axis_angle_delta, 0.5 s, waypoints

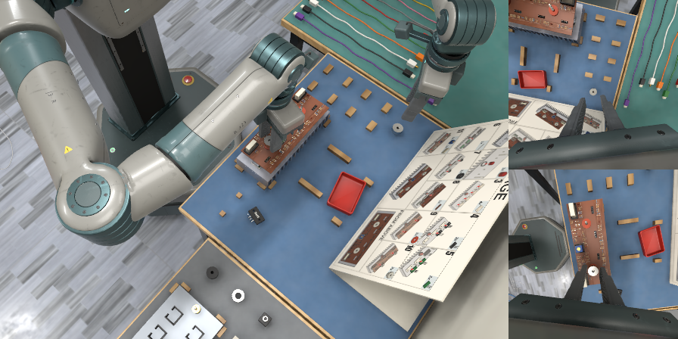R 521 -60 96, 0 0 -100, 96 -28 0, 31. L 707 188 112, 0 0 -100, -35 94 0, 36. Base. Camera 767 -409 920, -25 31 -92, 76 65 0

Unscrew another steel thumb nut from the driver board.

right position: 0.0 -0.1 0.3; rotation: 0.00 0.00 -1.00 36.1
left rotation: 0.15 -0.99 -0.08 0.1
base: 0.0 0.0 0.0
